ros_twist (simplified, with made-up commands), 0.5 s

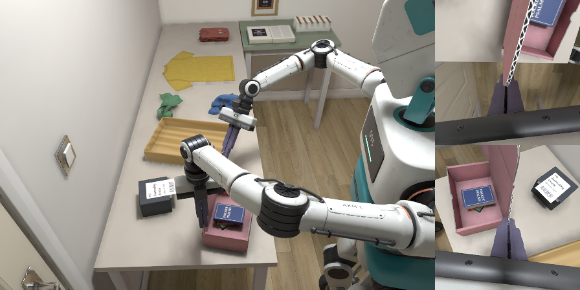R 559 -173 170, 25 56 -79, 92 -39 1, 2. L 564 131 181, -6 16 -99, -93 -38 -1, 2. Base. Camera 380 675 988, 17 -73 -66, -98 -20 -3

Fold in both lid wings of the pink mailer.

right_twist: {linear: {x: -0.046, y: 0.033, z: -0.002}, angular: {x: 0.02, y: -0.03, z: -0.85}}
right_gripper: {position: 0.000}
left_twist: {linear: {x: -0.035, y: -0.023, z: -0.002}, angular: {x: -0.02, y: -0.04, z: 0.87}}
left_gripper: {position: 0.000}
cmd_vel: {linear: {x: 0.000, y: 0.000}, angular: {z: 0.000}}
